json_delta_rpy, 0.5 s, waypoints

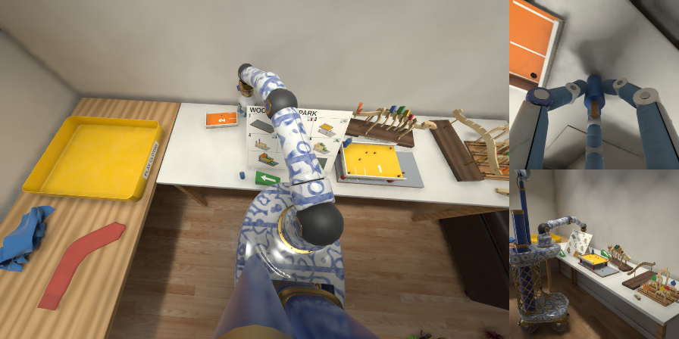R 655 237 38, 0 0 -100, 9 -100 0, 21, tips 0 -18 147, 16 10 148, -16 10 147. Base. Camera -1 155 785, 40 3 -92, 7 -100 0

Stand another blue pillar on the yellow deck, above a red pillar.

{"arm": {"position": {"x": 0.1, "y": 0.1, "z": 14.7}, "grip": 0.14, "thumb": {"thumb_x": 0.0, "thumb_y": 27.0, "thumb_z": -18.5}, "index": {"index_x": -34.3, "index_y": -19.9, "index_z": -29.1}, "middle": {"middle_x": 34.1, "middle_y": -20.6, "middle_z": -29.2}}, "base": {"forward": 0.0, "left": 0.3, "turn_left": 0.0}}
